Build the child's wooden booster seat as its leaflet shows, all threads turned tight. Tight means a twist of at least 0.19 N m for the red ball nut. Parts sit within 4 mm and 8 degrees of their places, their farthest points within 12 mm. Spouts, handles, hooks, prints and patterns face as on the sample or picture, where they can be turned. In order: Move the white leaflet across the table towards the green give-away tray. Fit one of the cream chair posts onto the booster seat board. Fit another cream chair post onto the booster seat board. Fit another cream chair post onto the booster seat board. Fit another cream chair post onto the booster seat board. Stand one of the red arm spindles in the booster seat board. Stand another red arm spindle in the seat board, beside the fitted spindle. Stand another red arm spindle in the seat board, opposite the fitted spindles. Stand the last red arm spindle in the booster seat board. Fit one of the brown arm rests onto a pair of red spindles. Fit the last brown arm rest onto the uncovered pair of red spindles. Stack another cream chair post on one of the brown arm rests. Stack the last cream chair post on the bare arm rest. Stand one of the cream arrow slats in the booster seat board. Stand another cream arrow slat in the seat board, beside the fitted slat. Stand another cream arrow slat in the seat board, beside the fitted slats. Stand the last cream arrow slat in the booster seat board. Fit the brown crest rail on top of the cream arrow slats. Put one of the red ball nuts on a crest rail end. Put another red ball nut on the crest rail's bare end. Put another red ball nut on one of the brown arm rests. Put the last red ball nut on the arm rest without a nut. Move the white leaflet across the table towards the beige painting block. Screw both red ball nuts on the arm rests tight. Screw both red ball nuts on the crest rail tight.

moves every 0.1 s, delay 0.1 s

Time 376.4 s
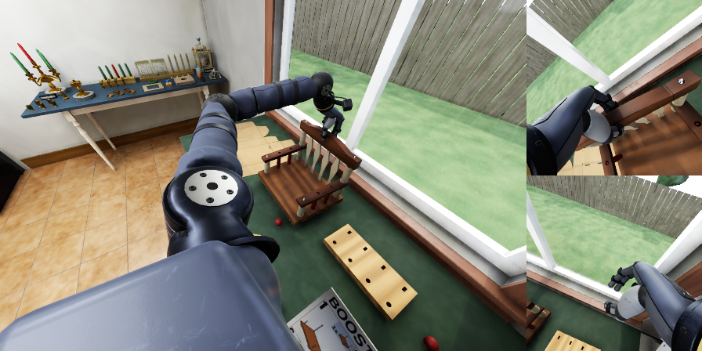C546 R629533306483592535586497550026t515526624i524567625m506567625r490540566l479539560e597516202 L564602399491599493414489451020t515472624i524437626m506437625r490457556l478458551e471558365 E566546

Lt501487497i499508498m500506498
Lt501486496m500506497
hold
Lt500490497i499506498m500505498
Lt500497499i500502499m500502499
L500499500t500501500i500499500m500499500
Lt500502500i500498500m500498500
Lt500503500i500496500m500496500
Lt500504500i500496500m500496500
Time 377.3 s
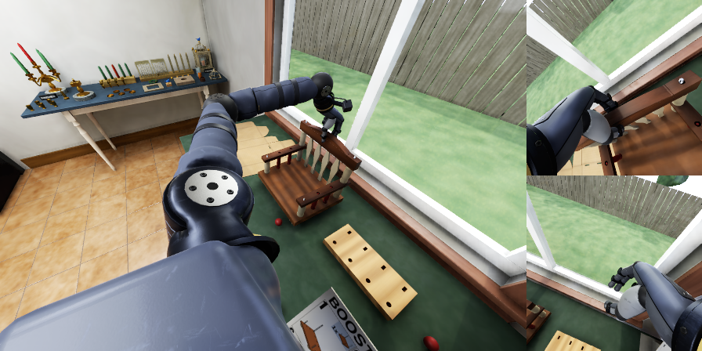C546 R629533306483592535586497550026t515526624i524567625m506567625r490540566l479539560e597516202 L564602399491599493414489451023t515473624i524436626m506435625r490457556l478458551e471558365 E566546

Lt500505500i500493500m500494500r500501502l501502502
Lt500503500r500502506l501503503
Lt500501500r500501504l501502506
Lm500499501r500501503l500501505 E498500
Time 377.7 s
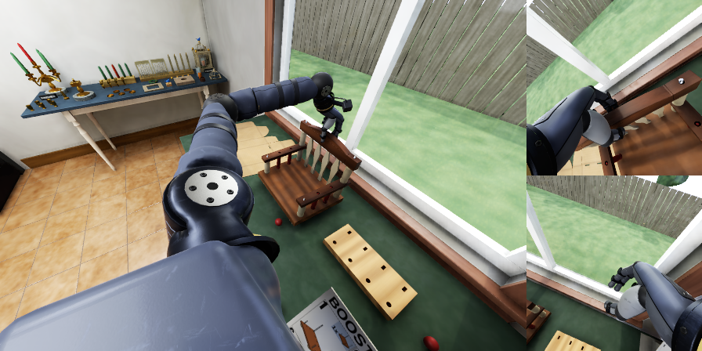C546 R629533306483592535586497550026t515526624i524567625m506567625r490540566l479539560e597516202 L564602399491599493414489451034t515478624i524430626m507429625r490458558l479460553e471558365 E566546

Lr500500502 E483500
Ll500500502 E454501
Lr500500502l500500502 E419502
Lr500500502 E390503
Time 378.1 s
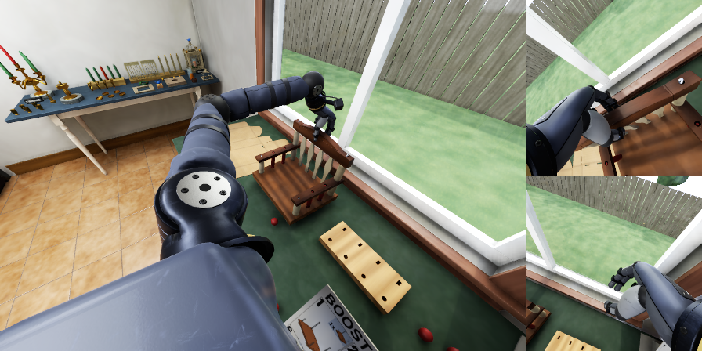C546 R619533320479592533580497559026t515526624i524567625m506567625r490540566l479539560e599516213 L545602405492599492420489441035t515478624i524428626m507428626r490459562l478461558e457558362 E560546

Lr500500502 E374504
Lr500500502 E374504
E389504
E419503
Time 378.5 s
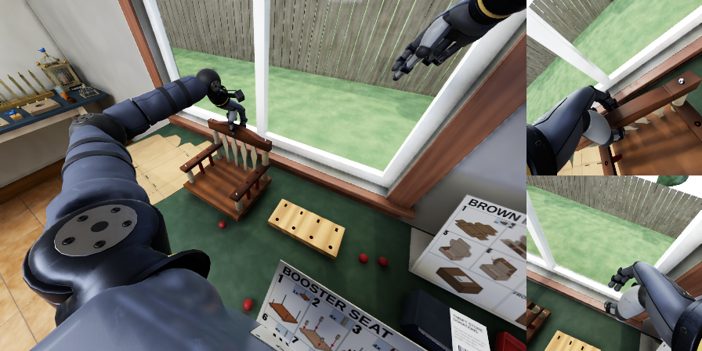C547 R567533364466592520545497589026t515526624i524567625m506567625r490540566l479539560e597516260 L462601407497599489454489412035t515478624i524428626m507428626r490459565l478461559e402558329 E533547

Lr500501501
hold
hold
hold
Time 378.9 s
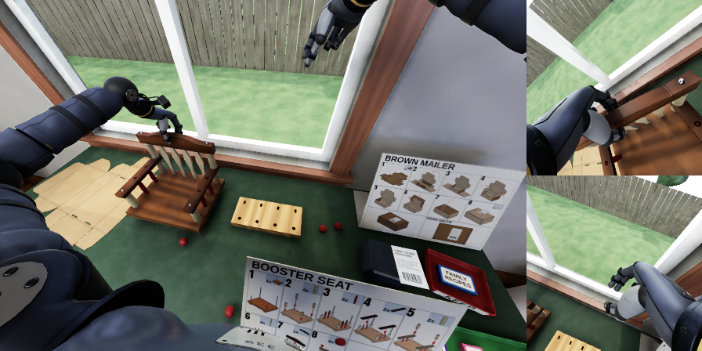C548 R527532378462592510519497598026t515526624i524567625m506567625r490540566l479539560e585516285 L415601390500599489480489403035t515478624i524428626m507428626r490460566l478461559e379558299 E517547

hold
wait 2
L500489501
L501477503t500503501i500497500m500497500
L504468512501501500500t500503501
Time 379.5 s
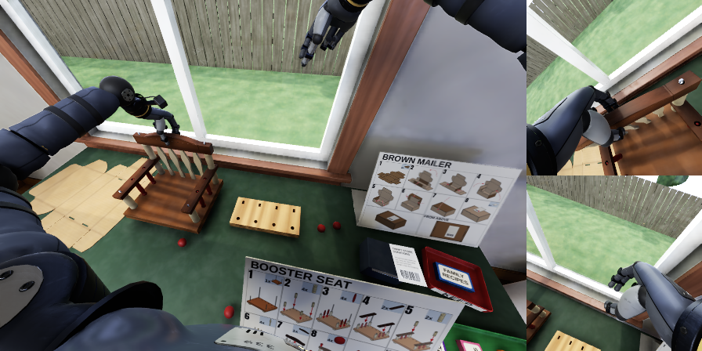C548 R526532378462592510519497598026t515526624i524567625m506567625r490540566l479539560e584516286 L414600390500599489481489402035t515478624i524428626m507428626r490460566l478461559e379557298 E517547

L508464522501502500500t500503500e516491523
L516468531500503500500
L525477534501504500500
L538493520501505500500
